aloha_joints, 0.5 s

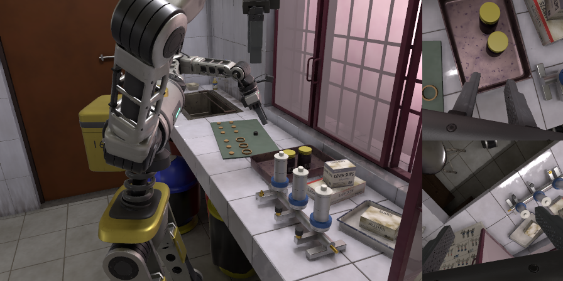R joints 160 31 -110 83 -33 115 -125, 303 -157 1396, 0 0 -100, 0 100 0, 110. L joints 62 101 -61 127 -96 64 26, 374 398 1049, 43 -3 -90, -7 -100 0, 34. Torso joints 465. Base. Camera 267 -850 1506, -7 91 -40, 100 6 -4
[1.075, 1.770, -1.062, 2.217, -1.672, 1.118, 0.452, 0.31, 2.789, 0.533, -1.923, 1.440, -0.571, 2.016, -2.188, 1.00, 0.465, 0.000, 0.000, 0.000]

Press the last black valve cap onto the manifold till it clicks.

[1.037, 1.866, -1.099, 1.921, -1.592, 1.053, 0.341, 0.31, 2.789, 0.532, -1.923, 1.440, -0.572, 2.015, -2.189, 1.00, 0.465, 0.000, 0.000, 0.000]
